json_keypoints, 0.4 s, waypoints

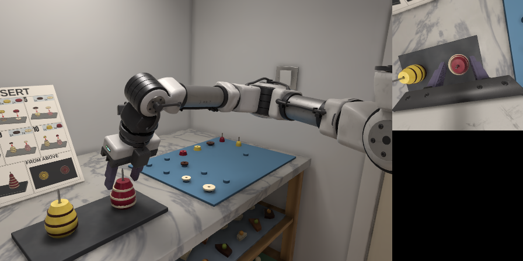R 709 242 82, 44 3 -90, 5 -100 -1, 56. Base. Camera 174 530 352, 70 -67 -25, -69 -72 2
{"arm": {"points": [656.4, 238.9, 189.7, 706.8, 280.3, 82.0, 710.7, 204.3, 81.6]}, "base": [0.0, 0.0, 0.000]}

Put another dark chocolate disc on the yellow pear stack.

{"arm": {"points": [657.5, 236.0, 234.2, 707.9, 277.4, 126.6, 711.9, 201.5, 126.0]}}
